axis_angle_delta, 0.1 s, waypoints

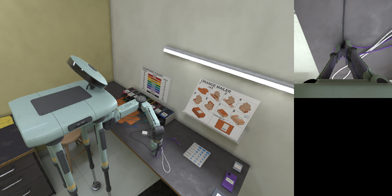R 448 -331 781, 0 0 -100, 100 -4 0, 10. Base. Camera -204 -777 1808, 63 56 -55, 70 -71 8

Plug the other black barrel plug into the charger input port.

position: 0.3 0.8 3.1; rotation: -0.23 -0.68 -0.69 0.4; gripper: 0.6
base: 0.0 0.0 0.0
